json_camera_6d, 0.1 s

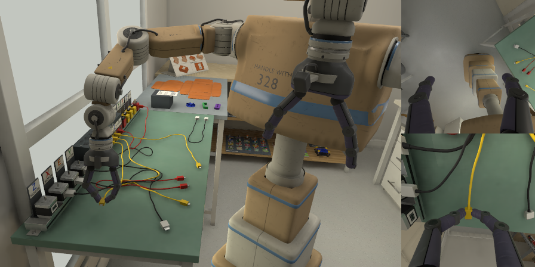R -275 182 824, -5 97 23, 100 4 4, 7, tips 0 -11 144, 0 12 145. L 184 20 508, -5 91 42, -77 -30 57, 126, tips 0 75 146, 0 -74 147. Base. Camera 583, 5 -91 -42
{"right": {"position": [-0.275, 0.182, 0.824], "rotation": [-0.032, -0.230, 0.973, 0.998, 0.041, 0.043], "gripper": 0.007, "thumb": [0.000, -0.011, 0.144], "index": [0.000, 0.012, 0.145]}, "left": {"position": [0.184, 0.020, 0.508], "rotation": [-0.642, 0.292, -0.709, -0.765, -0.303, 0.568], "gripper": 0.126, "thumb": [0.000, 0.075, 0.146], "index": [0.000, -0.074, 0.147]}, "base": [0.000, 0.000, 0.000]}

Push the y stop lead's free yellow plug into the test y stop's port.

{"right": {"position": [-0.274, 0.129, 0.816], "rotation": [-0.033, -0.187, 0.982, 0.998, 0.039, 0.041], "gripper": 0.000, "thumb": [0.000, 0.009, 0.135], "index": [0.000, -0.020, 0.127]}, "left": {"position": [0.184, 0.020, 0.508], "rotation": [-0.642, 0.291, -0.709, -0.765, -0.303, 0.568], "gripper": 0.126, "thumb": [0.000, 0.075, 0.146], "index": [0.000, -0.074, 0.147]}, "base": [0.000, 0.000, 0.000]}
